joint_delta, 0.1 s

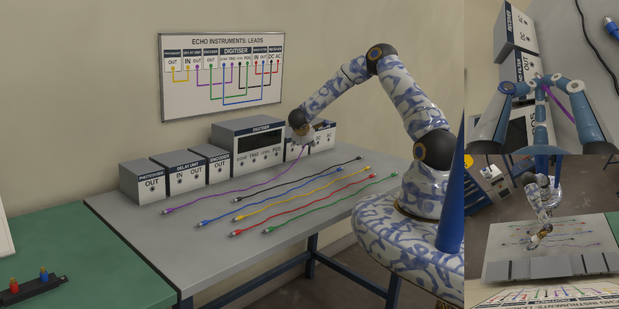R joints 27 48 35 102 76 -65 131, 636 -187 973, 41 -72 -56, -29 48 -83, 5, tips 0 -7 144, 12 3 145, -12 3 145. Torso joints 566. Base. Camera -330 1025 1435, 72 -61 -33, -64 -77 2

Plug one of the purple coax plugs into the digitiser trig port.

R508471513569437539519495t500508496i481494489m519495489 B500500500
